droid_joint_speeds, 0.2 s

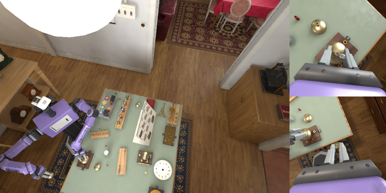R joints 129 82 76 118 67 100 -13, 479 -324 256, 42 15 -89, 34 -94 0, 15. L joints 116 13 63 102 65 60 54, 522 -57 96, 46 -22 -86, -42 -91 0, 38. Torso joints 733. Base. Camera 1100 188 1795, -34 37 -86, 70 71 3

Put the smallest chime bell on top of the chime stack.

[0.00, 0.00, 0.00, 0.01, 0.00, 0.00, 0.00, 1.00, 0.10, 0.09, 0.03, 0.15, 0.02, 0.06, 0.02, 0.59, 0.000, 0.000, 0.000, 0.00]
